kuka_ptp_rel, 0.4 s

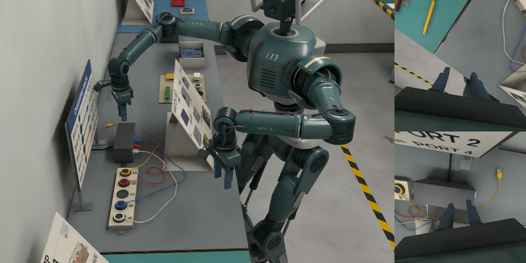R joints 99 39 -113 73 102 -75 36, 563 -272 979, 1 1 -100, -8 -100 -1, 28. L joints 105 60 -104 101 97 -88 39, 460 314 1045, 1 0 -100, -1 -100 0, 48. Torso joints 448. Base. Camera 1051 1239 1951, -40 -73 -56, -88 48 0

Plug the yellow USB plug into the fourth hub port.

R: PTP_REL {A1 -0.07, A2 -0.13, A3 0.01, A4 -0.20, A5 0.04, A6 -0.02, A7 -0.07}
L: PTP_REL {A1 -0.06, A2 -0.06, A3 -0.02, A4 -0.17, A5 0.01, A6 0.04, A7 -0.11}
SET_base({forward -32.0, left -56.2, turn_left 2.49})
